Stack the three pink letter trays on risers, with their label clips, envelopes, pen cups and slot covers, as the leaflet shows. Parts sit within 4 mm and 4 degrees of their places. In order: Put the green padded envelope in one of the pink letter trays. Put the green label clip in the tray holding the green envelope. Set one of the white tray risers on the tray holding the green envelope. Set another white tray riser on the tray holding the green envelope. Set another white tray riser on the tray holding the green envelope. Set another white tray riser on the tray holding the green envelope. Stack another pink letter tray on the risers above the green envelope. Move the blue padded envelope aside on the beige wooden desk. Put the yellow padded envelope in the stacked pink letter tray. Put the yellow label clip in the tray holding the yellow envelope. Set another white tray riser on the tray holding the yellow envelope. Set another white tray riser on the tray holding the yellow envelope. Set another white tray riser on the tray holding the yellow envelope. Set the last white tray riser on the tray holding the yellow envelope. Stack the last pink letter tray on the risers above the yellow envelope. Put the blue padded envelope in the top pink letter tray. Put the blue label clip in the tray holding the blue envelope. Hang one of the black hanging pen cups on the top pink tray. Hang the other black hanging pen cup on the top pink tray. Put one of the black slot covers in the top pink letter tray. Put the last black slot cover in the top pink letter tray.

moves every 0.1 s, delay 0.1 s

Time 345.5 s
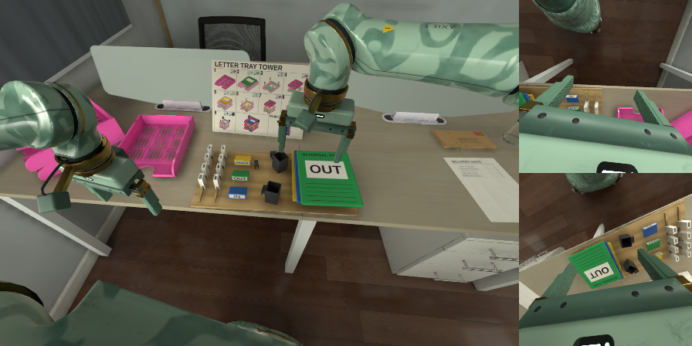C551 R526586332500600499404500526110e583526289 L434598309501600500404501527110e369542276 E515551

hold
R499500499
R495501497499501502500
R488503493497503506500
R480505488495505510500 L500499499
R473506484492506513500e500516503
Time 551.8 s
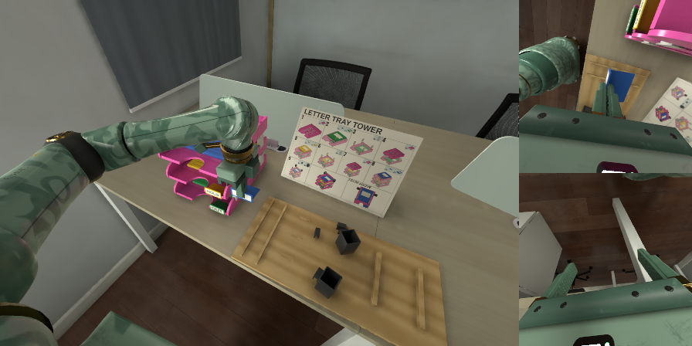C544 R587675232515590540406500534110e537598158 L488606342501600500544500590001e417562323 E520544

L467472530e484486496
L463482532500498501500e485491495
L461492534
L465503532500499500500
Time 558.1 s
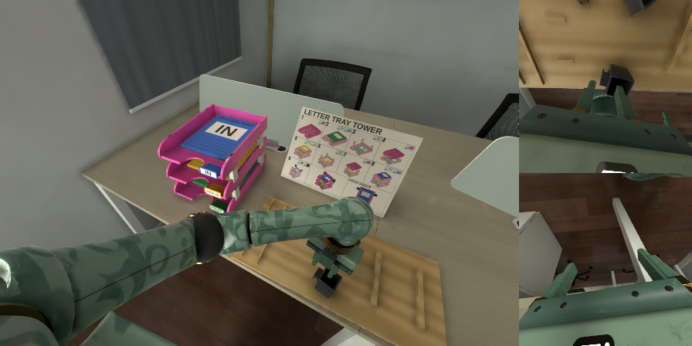C544 R587675232515591540406500534110e537598158 L542645307495600495576500435035e471595302 E520544

L499523499
L500520500
L500516500
L500509500
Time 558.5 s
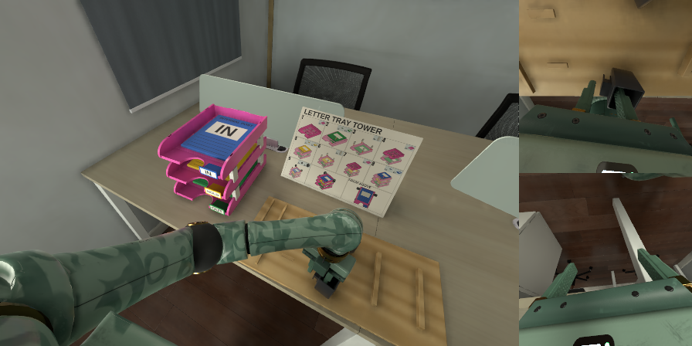C544 R587675232515591540406500534110e537598158 L541654306495600494575500434035e471599299 E520544

hold
hold
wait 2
L500499500500500500465
hold
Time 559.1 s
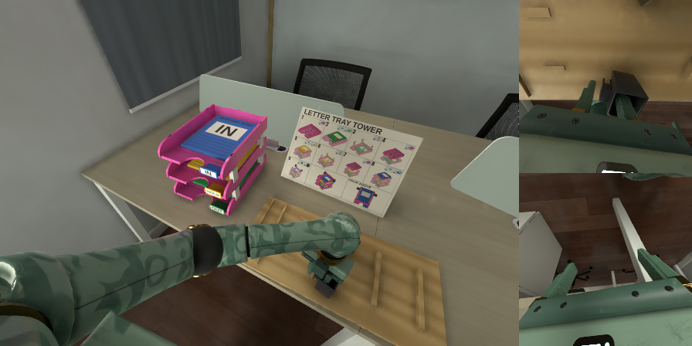C544 R587675232515591540406500534110e537598158 L541657306496600494575500434035e471599299 E520544

hold
hold
L499492500
L499478500500499500500
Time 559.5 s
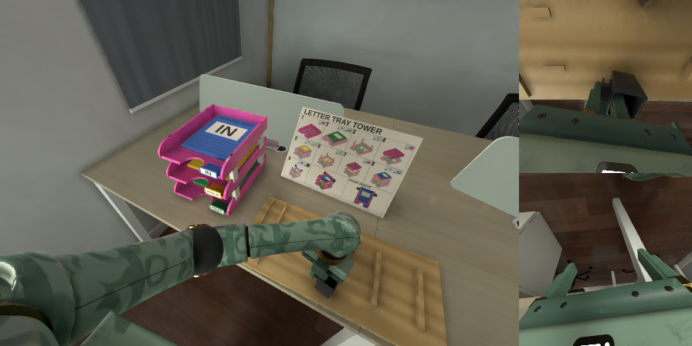C544 R587675232515591540406500534110e537598158 L541657306496600494575500434017e471599299 E520544

L496472502500495500500
L492475504500488500500
L488482506500484500500e488499507
L487487507500482500500e487500506
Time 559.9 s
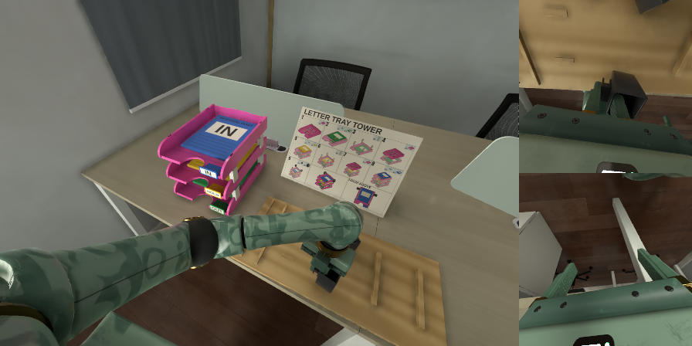C544 R587675232515590540406500534110e537598158 L539647307497600494581499441017e468597302 E520544

L487489506499482501500e487499507
L487489506499482501500
L487489507500482500500
L487490507500482500500
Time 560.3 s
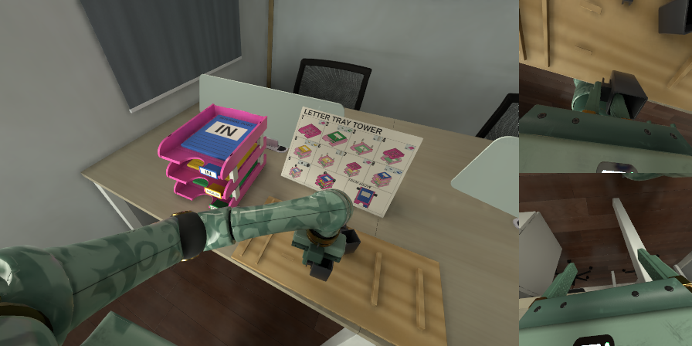C544 R587675232515591540406500534110e537598158 L533641310498600493594500465017e462597305 E520544

L487490507500482500500
L487490506499483500500
L487490507499482500500
L487491507500482500500
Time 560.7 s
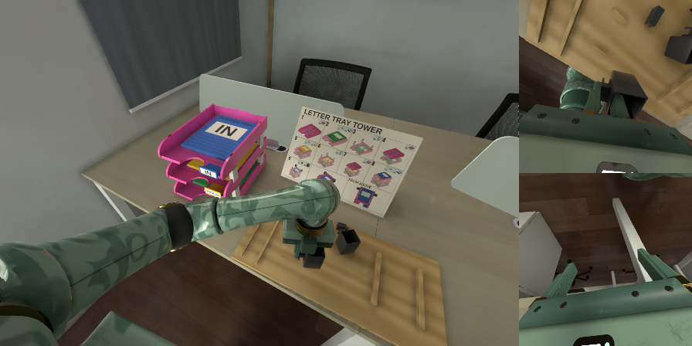C544 R587675232515591540406500534110e537598158 L528637313500600493600499492017e455595309 E520544

L487491507500482500500
L487491507500482500500
L487491507500483501500e487495505
L487491507499483501500e487496504
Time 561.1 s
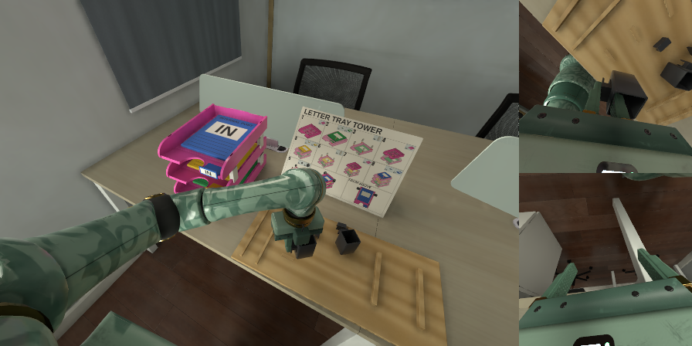C544 R587675232515590540406500534110e537598158 L522633317503600494598499520017e449592312 E520544

L487492507499482500500
L487492507500482500500
L487492507500482500500
L487492507500482500500
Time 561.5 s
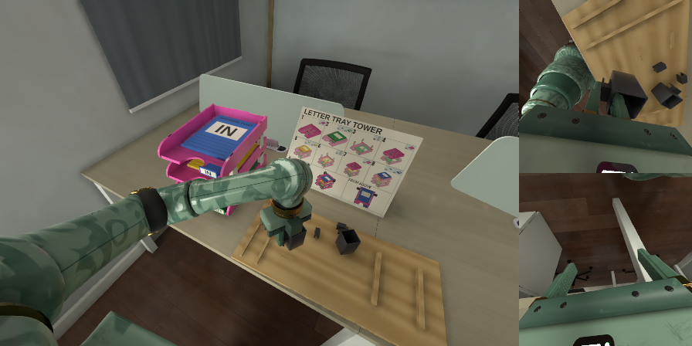C544 R587675232515590540406500534110e537598158 L516630320504600494589499545017e443589314 E520544

L487492507500482500500
L487492507500482500500
L487492507500483500500
L487493507500483500500
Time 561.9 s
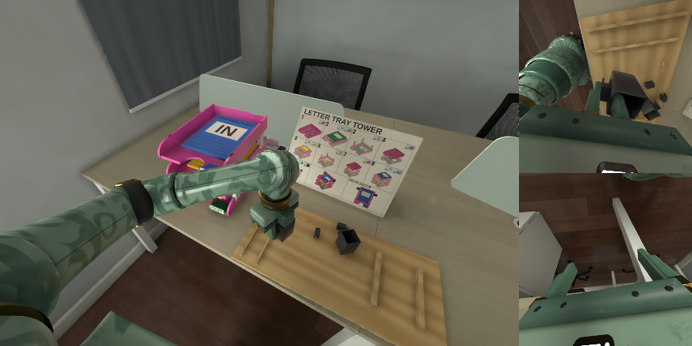C544 R587675232515590540406500534110e537598158 L511627323506600495575499566017e436586316 E520544

L488493507500482500500
L487493508500482500500e488495501
L487493508500482500500
L487494507500482500500
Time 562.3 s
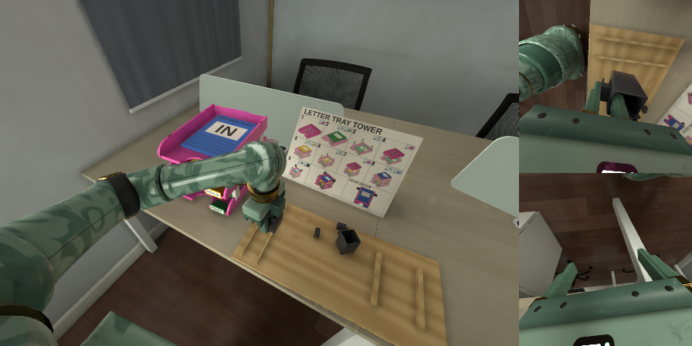C544 R587675232515590540406500534110e537598158 L505623327507600497552499585017e430583317 E520544

L488495507500484500500
L490495505499487500500
L493496503499491501500
L497499502500496501500
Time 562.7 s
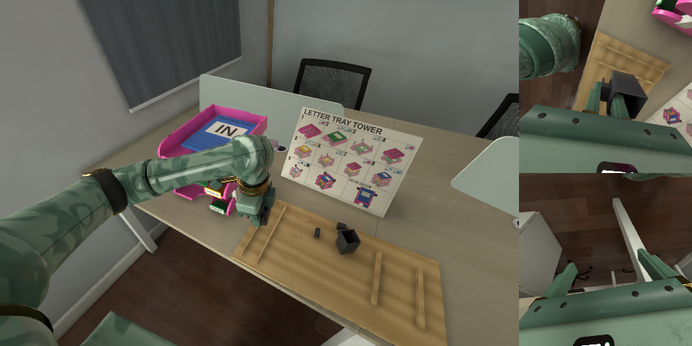C544 R587675232515590540406500534110e537598158 L500621329508600499532499595017e424580318 E520544

L499500501
hold
hold
hold
B500502498
